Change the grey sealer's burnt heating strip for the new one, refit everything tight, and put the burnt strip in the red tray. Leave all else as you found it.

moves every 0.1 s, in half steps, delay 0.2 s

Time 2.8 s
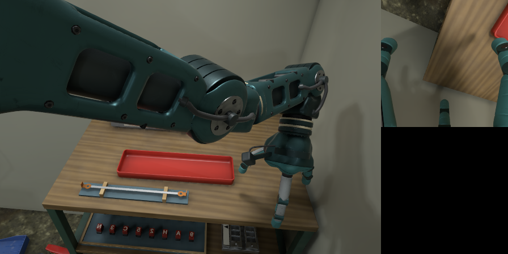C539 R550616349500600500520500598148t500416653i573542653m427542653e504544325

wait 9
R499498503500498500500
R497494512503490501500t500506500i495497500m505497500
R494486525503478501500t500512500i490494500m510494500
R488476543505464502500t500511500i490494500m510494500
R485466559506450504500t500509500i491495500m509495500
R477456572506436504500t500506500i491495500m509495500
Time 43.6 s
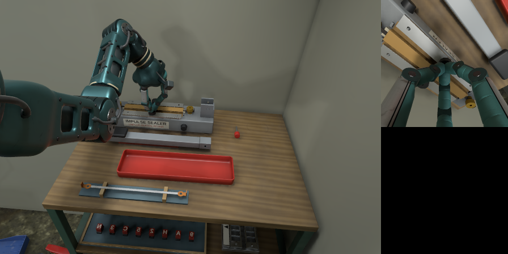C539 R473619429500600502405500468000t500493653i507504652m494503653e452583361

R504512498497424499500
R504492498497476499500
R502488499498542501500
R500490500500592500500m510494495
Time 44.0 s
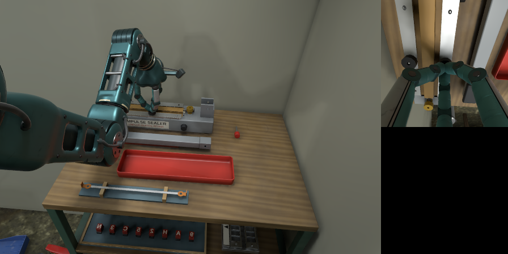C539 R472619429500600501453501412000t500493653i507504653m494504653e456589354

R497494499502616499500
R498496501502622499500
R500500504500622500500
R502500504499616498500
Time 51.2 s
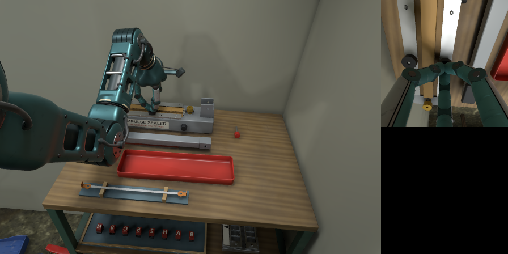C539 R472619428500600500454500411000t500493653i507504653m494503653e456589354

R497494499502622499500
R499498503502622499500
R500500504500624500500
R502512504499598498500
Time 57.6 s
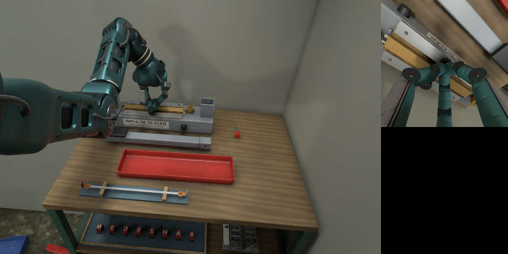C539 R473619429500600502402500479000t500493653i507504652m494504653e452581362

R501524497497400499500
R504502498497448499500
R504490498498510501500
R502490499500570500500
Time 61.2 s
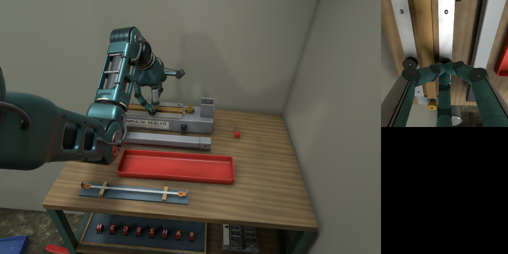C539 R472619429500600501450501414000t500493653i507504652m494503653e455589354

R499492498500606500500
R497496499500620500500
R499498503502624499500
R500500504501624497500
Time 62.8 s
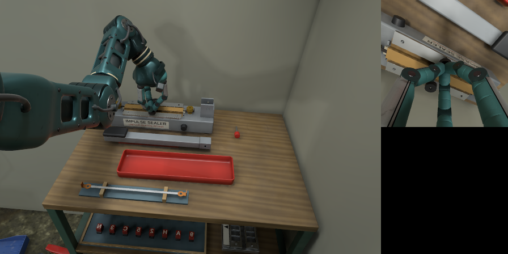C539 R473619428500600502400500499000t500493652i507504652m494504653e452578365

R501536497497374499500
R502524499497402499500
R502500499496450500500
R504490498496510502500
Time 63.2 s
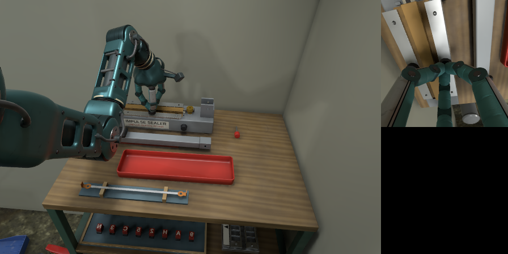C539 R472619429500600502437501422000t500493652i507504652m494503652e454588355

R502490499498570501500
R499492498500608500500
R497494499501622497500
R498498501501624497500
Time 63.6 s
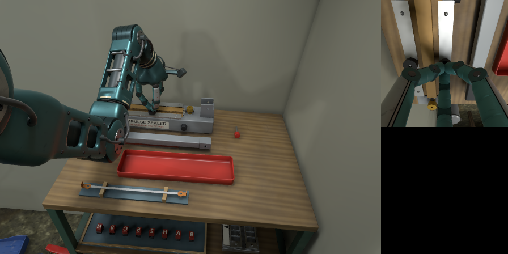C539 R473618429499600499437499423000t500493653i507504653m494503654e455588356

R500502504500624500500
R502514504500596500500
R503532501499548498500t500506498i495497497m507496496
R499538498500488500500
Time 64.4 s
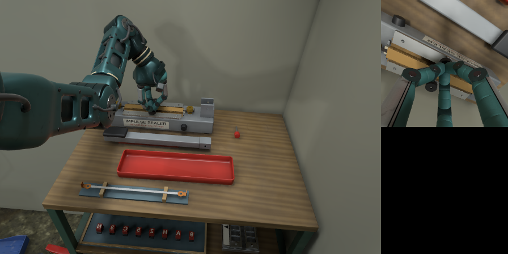C539 R473619429500600502400500500000t500493653i507504653m494503653e452577365

R500536496496374500500t500507497
R503524497497400499500
R503502497497446499500
R503490497498508501500
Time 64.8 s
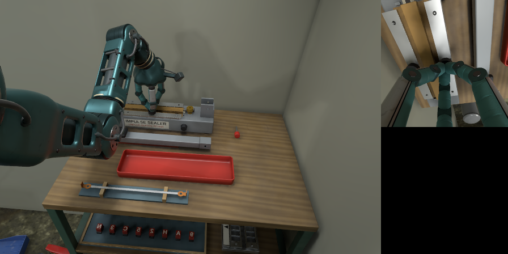C539 R472619429500600501436501423000t500493653i507504653m494503653e454588355

R502490499500570500500
R500492500500608500500
R498496501502620499500
R499498503502622499500
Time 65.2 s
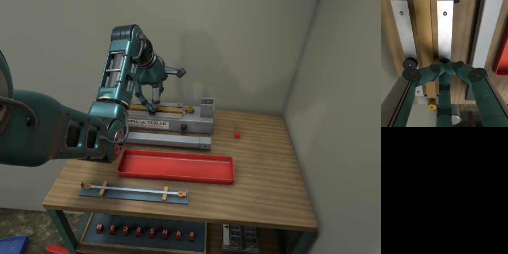C539 R473618428500600499436499423000t500493653i507504653m494504653e455588355

R500500504500624500500
R502512504499598498500
R501534502499550498500
R499538498500486500500t500505497i495497497m507496496
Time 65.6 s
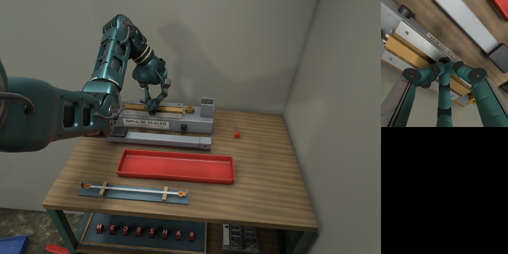C539 R473617428499600500400499500000t500493653i507504653m494504653e452578365

R497538499499426503500t500507496i492495495m509495495
R497538499496388502500
R499536498496376500500
R498536496497374499500t500507497
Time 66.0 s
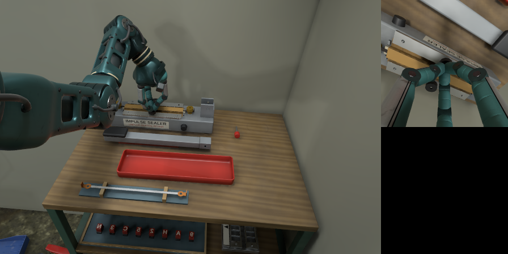C539 R473619429500600502400500500000t500493653i507504652m494503653e452577365

R500536496497372499500
R501524497497400499500
R503500497497448499500m510494496
R502490499498510501500
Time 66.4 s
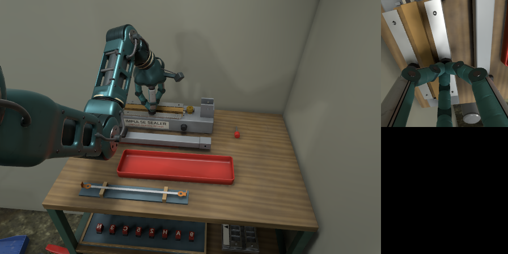C539 R472619429500600502437501423000t500493652i507504652m494503652e454588355

R500490500498568501500
R497492499500606500500
R497496499502620499500
R501498502502624499500
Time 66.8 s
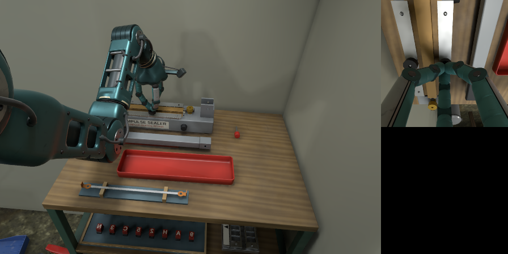C539 R473618429499600499436499423000t500493653i507504652m494503654e455588356

R502500504500624500500
R502512504499598498500
R501534502499550498500t500506498i495497498m507496496
R500538500500486500500
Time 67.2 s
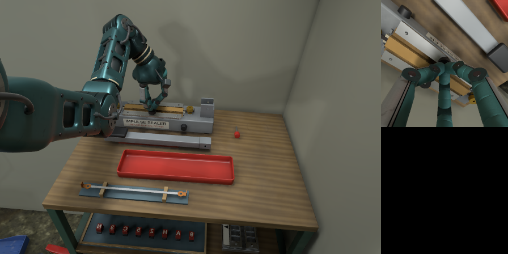C539 R473617428499600500400499500000t500493653i507504652m494503654e452578365

R499538498498426501500t500507497i493496496m508496496
R497538499496388502500t500507496i492495495m509495495
R499538498496374500500
R498538496496374500500
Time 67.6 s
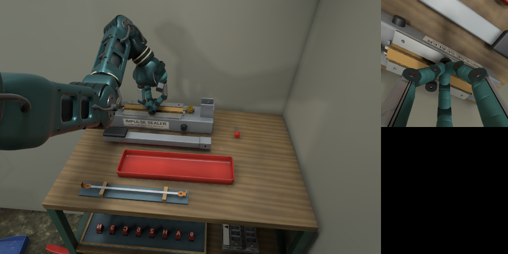C539 R473619429500600502400500500000t500493653i507504653m494503653e451577365

R499536494496374500500t500507497
R502524495497400499500
R504500494497446499500
R504490494498508501500
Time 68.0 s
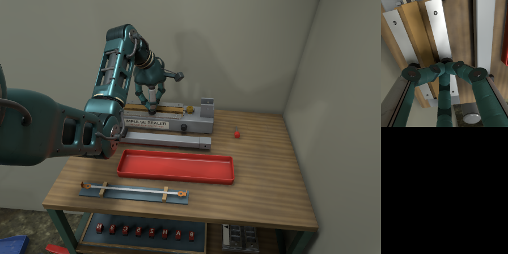C539 R472619429500600501436501423000t500493652i507504652m494503652e454588356

R502490499500570500500
R498492501500608500500
R496496502500620500500
R499498503502624499500
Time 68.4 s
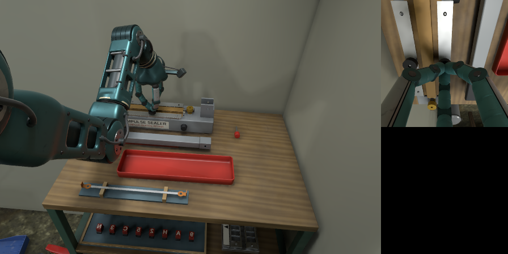C539 R473618428500600500436499423000t500493653i507504652m494504653e455588355

R502500504499624498500
R501512502499598498500
R500534500500548500500t500505498i495497498m507496497
R499540498500486500500
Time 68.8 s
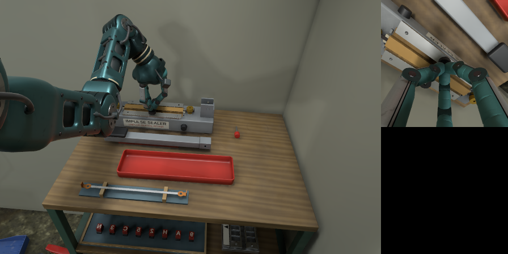C539 R473617428499600500400499500000t500493653i507504652m494504653e452577365

R499536498500426500500t500507497i493496496m508495496
R498538501496388502500i492495496m509495495
R500538500496376500500
R499536498496372500500t500507497
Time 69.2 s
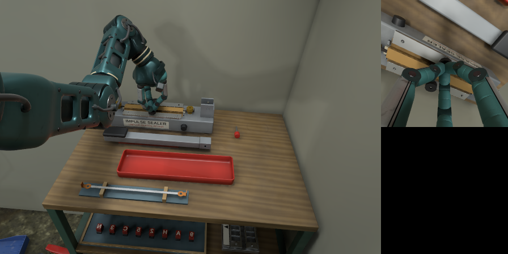C539 R473619429501600502400501500000t500493653i507504653m494503653e451578365

R500536496496372500500
R500524496497400499500
R503502497498448501500
R503490497498510501500
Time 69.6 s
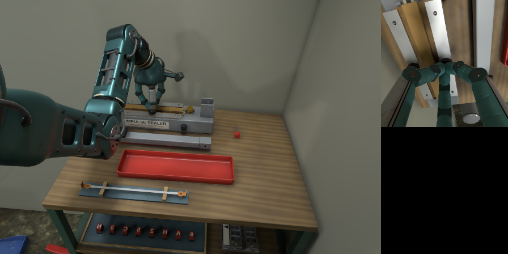C539 R472619429500600501437501422000t500494653i507504652m494503653e454588355

R502490499500570500500
R498492501500606500500
R498496501500620500500
R499498503502624499500
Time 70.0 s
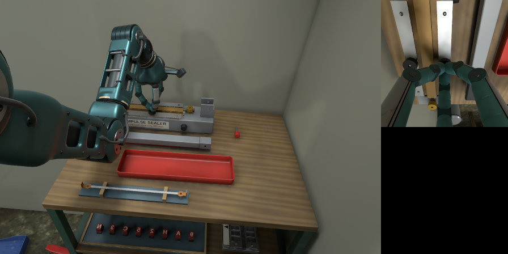C539 R473618428500600500436499423000t500493653i507504653m494504653e454588355

R502500504501624497500
R501500502499596498500
R500498500499548498500
R500500500500514500500t500505497i495497497m507496496
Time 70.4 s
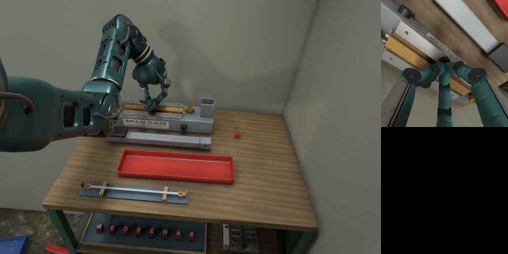C539 R473617428500600500400500500000t500493653i507504653m494504653e451578365

hold
R500500500
R500512500i495497497
R500536500m506496496
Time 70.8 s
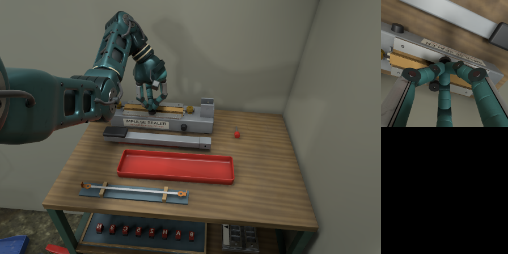C539 R473617428500600500403500522000t500493653i507504653m494504653e452573368

R500542500500472500500t500505497
R499536498498424501500t500506497i494496496m507496496
R497536499496390502500t500507497i492496496m509495496
R500536500496376500500
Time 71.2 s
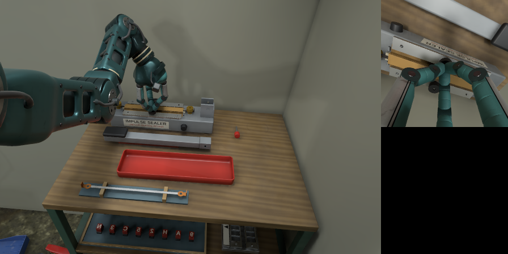C539 R473619429501600501401500516000t500493652i507504652m494504652e452575367

R499534498497374499500
R500536496497374499500m509495496
R500522496496402500500
R502500495496450500500
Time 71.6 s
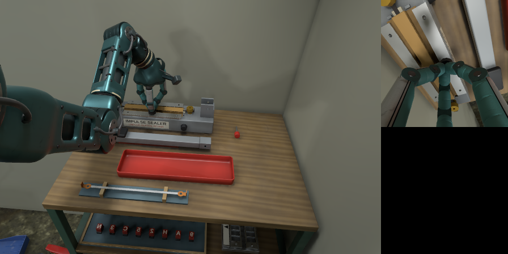C539 R473619429500600502421501438000t500493652i507504652m494503652e453586357

R505490496
R503488497500496500500
Rm510494495
hold
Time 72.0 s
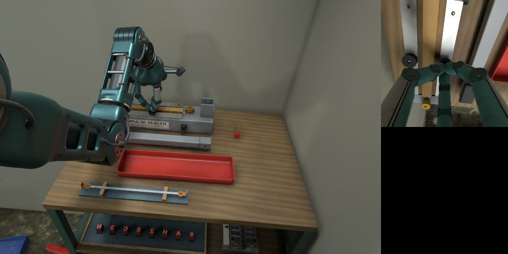C539 R473618429500600500456500410000t500493653i507504652m494504653e456589354

hold
R499500503500510500500t500506497i494496496m508496495
R499498503500520500500t500498498i501501498m499500497
R500496500500520500500t500489500i509505500m490506499
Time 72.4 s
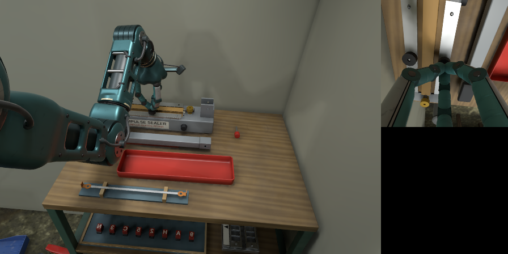C539 R473617428500600500456500410000t500493653i507504653m494503654e456589354

R500496500500516500500t500486500i512507501m487507500
R500498500500510500500i510506501
hold
hold
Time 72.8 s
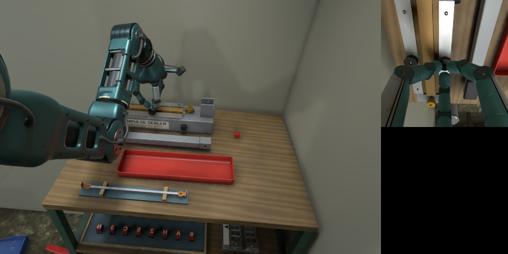C539 R473616428500600500445500416015t500484653i514508652m487507652e455588355

hold
R500512500
R500524500
R500528500
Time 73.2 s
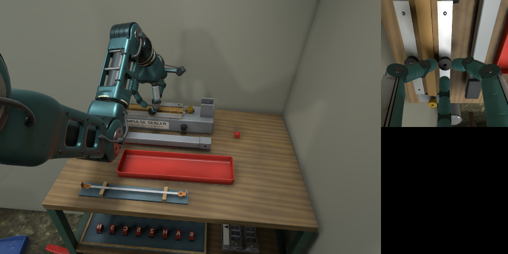C539 R473616428500600500444500417027t500478653i519511652m481511653e455588355

R500522500
hold
R499504498
hold
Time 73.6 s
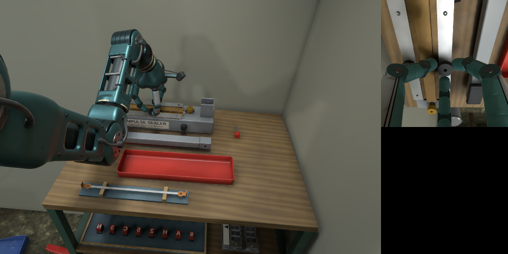C539 R473621429500600500444500417027t500478653i519511652m481511653e455589354

hold
Rt500503500i498499500m503498500
Rt500505500i496498500m505497500
Rt500505500i496498500m505497500
Ri496497500
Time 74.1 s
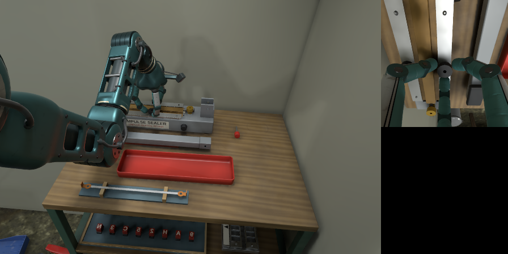C539 R473622428500600500444500417027t500479653i519511652m481511653e455590353

Rt500503499i498499499m504498498
Rt500506497i494496496m508495495
Rt500507497i493496496m509495495
Rt500506497
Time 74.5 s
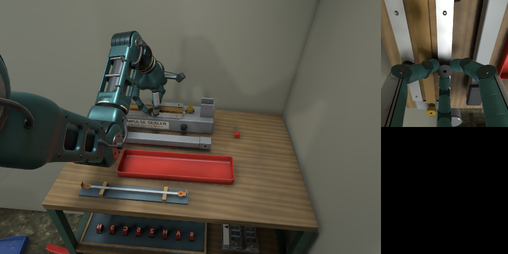C539 R473622428500600500444500417021t500482653i516510653m484509653e455590353

R500500500
hold
hold
R500496500
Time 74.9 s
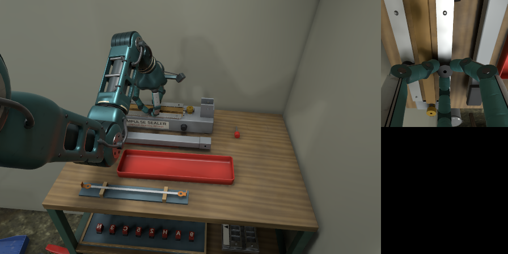C539 R473622428500600500444500417020t500482652i516509652m484509653e455590353

R500492500
hold
hold
hold
R500484500
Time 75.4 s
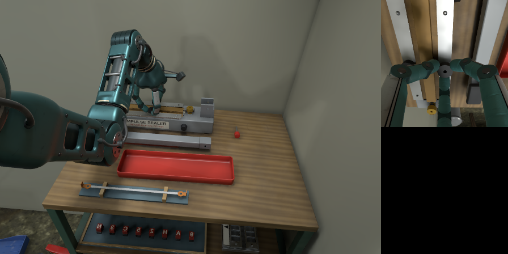C539 R473621428500600500444500417020t500482652i516509652m484509653e455589354

R504468498500502500500
R519466494500508500500
R536476488500518500500
R555488482500526500500
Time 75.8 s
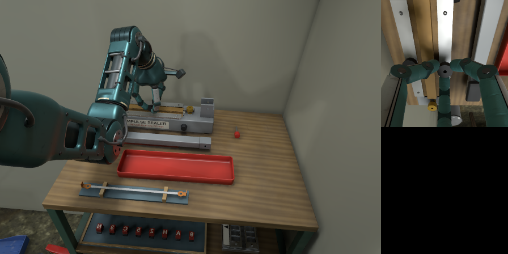C539 R473618428500600500443500418020t500482652i516509652m484509653e455588355

R568498476498532501500
R575506473498536501500
R575506473500536500500
R575508471499536498500
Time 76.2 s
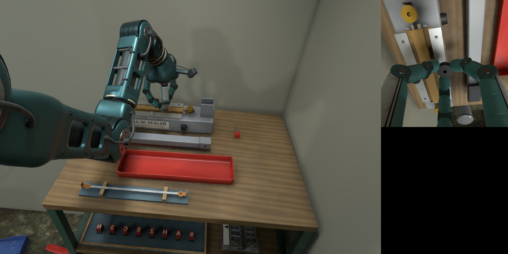C539 R483615425500600500430500428020t500482652i516509652m484509653e459588355

R576510468499538498500
R574512469500538500500
R575512466500536500500
R574514464499536498500
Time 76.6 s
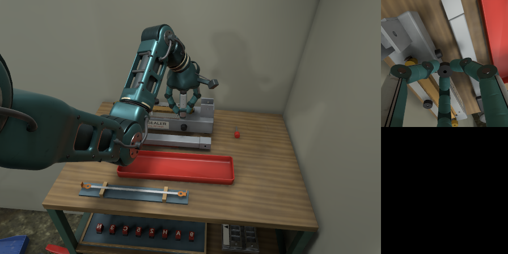C539 R499616418500600500414500450020t500482652i516509652m484509653e466588353

R574516464499536498500
R571518463500536500500
R571518463500536500500
R570520462500536500500
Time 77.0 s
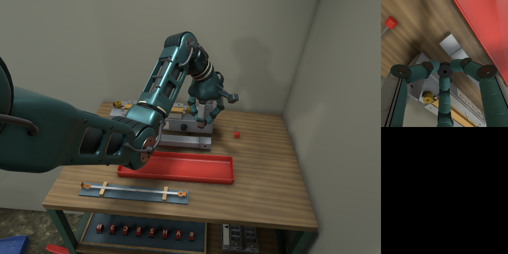C539 R515619411500600500403500474020t500482652i516509652m484509653e472587351

R571520459499536498500
R571522459499538498500
R569524458499538498500
R568528456500536500500
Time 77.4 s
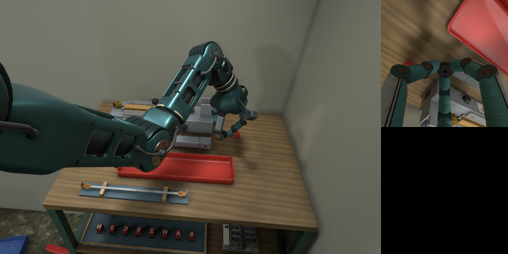C539 R530624403500600500400500501020t500482652i516509652m484509653e479586349

R565530455500536500500
R561534459502532499500
R551536466501528497500
R531536477499518498500
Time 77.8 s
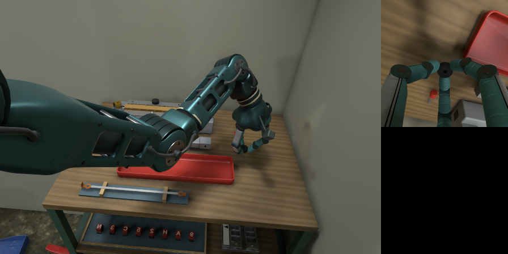C539 R544629393499600500404499528020t500482652i516509652m484509653e487583347

R515532489500508500500
R504520498500502500500
hold
hold
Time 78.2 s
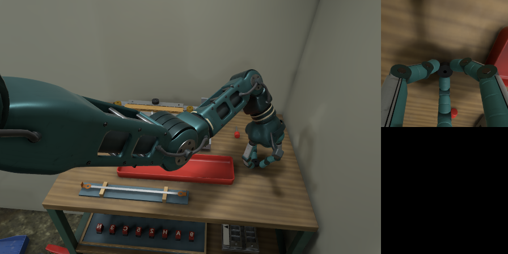C539 R552637388500600500409500541020t500482652i516509652m484509653e491580346

R500500500
Rt500504498i495497497m506497497
Rt500501499i498499499m502499499
Rt500499500i501500500m499500500
Rt500499500i501501500m499501500
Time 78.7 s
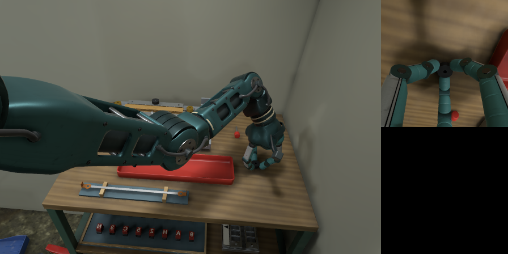C539 R552638388500600500409500541020t500482652i516509652m484509653e491580346

Rt500498500i502501500m499501500
Rt500498500i502501500m498501500
Rt500496500i504502500m496502500
Rt500496500i503501500
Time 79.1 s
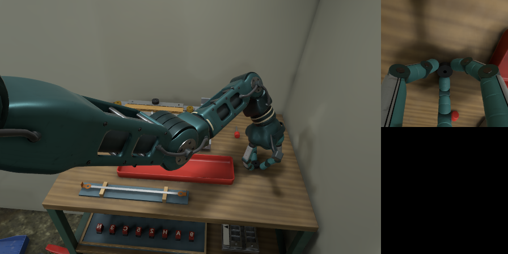C539 R552638388500600500409500541023t500480653i518510652m483510653e491580346

hold
hold
hold
Rm500500499
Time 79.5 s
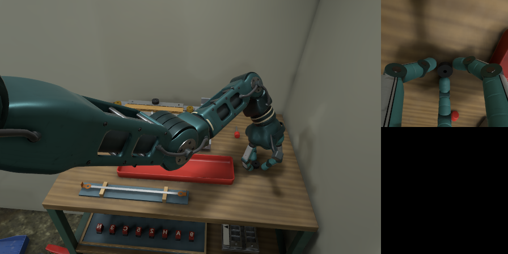C539 R552638388500600500409500541032t500476652i521512652m479512653e491580346

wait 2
R500476500
R496454502
R486442513500496500500
R470444527500492500500
R453444546500486500500
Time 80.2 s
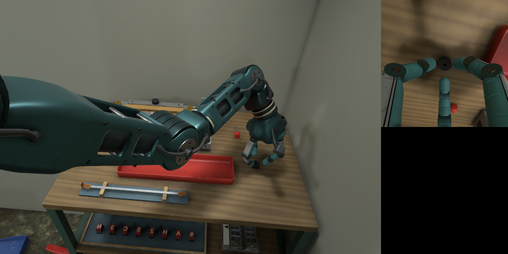C539 R551632388500600500409500541032t500476652i521512652m479512652e491580346

R436448557500482500500
R427450566498478501500
R424450565498478501500
R424450565500478500500
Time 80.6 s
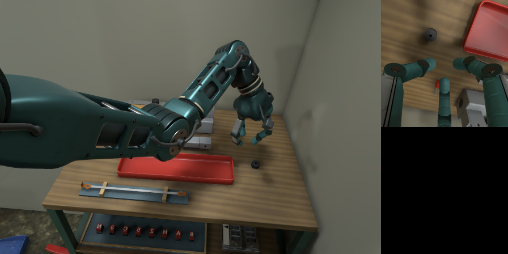C539 R541620398500600500405500531032t500476652i521512652m479512652e487579351

R421454564500478500500
R419458563501480502500
R417460564501478502500
R413472561500478500500
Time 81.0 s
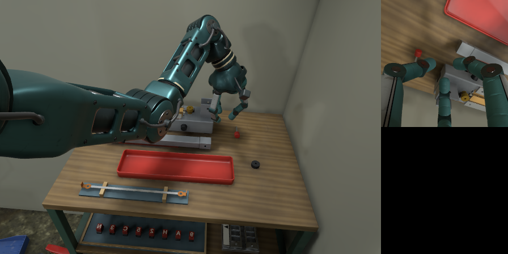C539 R524610412501600500401501515032t500476652i521512652m479512652e480576358

R411486560500478500500
R408502559500478500500
R406510560500476500500
R406518555501476502500
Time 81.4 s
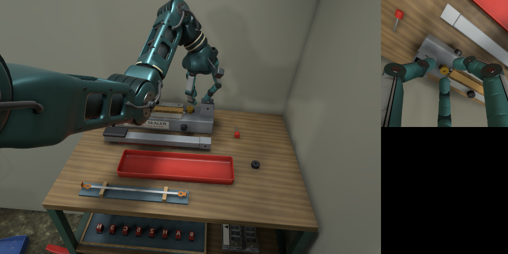C539 R506606425500600500400500499032t500476652i521512652m479512652e471571366

R406520553501478502500
R408522550501478502500
R413522546500480500500
R432518535502484499500
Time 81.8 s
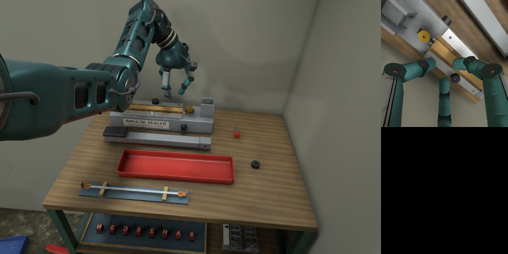C539 R487609437500600499402500482032t500476652i521512652m479512652e460568370

R453512523502490499500
R479506512501494502500
R495502504501498502500
R502500499
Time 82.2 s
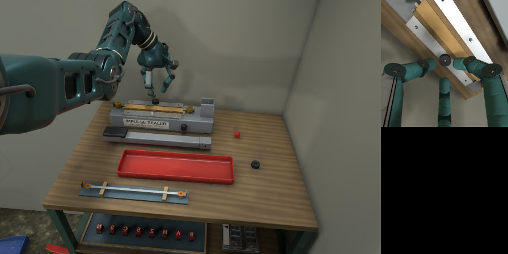C539 R474613444501600500404501472032t500476652i521512652m479512652e453564374

hold
Rt500503500i498499500m502499500
R499504498t500505500i496498500m504498500
R500508500t500505500
